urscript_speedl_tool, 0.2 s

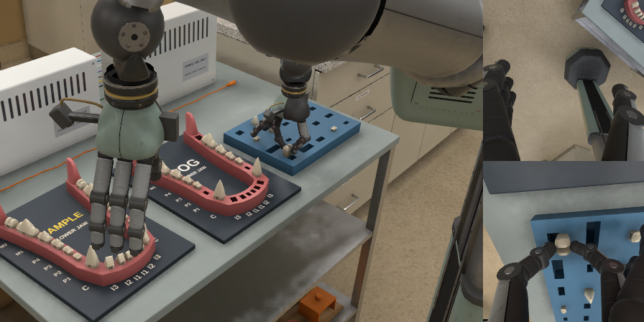R 160 823 1369, 1 100 0, -76 0 65, 16, tips 0 -18 145, 23 95 135, 0 16 147, -23 95 136. L -107 479 642, 0 100 0, 18 0 98, 126, tips 0 76 145, 23 -74 147, 0 -74 147, -23 -74 147. Base. Camera 882, 3 54 84, 100 -5 0

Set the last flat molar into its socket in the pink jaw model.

speedl(in_tool([0.000, 0.001, 0.002, 0.00, 0.00, 0.00]), a=5) # right
rq_move(252) # right
set_thumb([0.000, 0.000, 0.000]) # right
set_index([0.000, 0.000, 0.000]) # right
set_middle([0.000, 0.000, 0.000]) # right
set_ring([0.000, 0.000, 0.000]) # right
speedl(in_tool([0.000, 0.000, 0.000, 0.00, 0.00, 0.00]), a=5) # left
rq_move(0) # left
set_thumb([0.000, 0.000, 0.000]) # left
set_index([0.000, 0.000, 0.000]) # left
set_middle([0.000, 0.000, 0.000]) # left
set_ring([0.000, 0.000, 0.000]) # left
set_base([0.000, 0.000, 0.00])
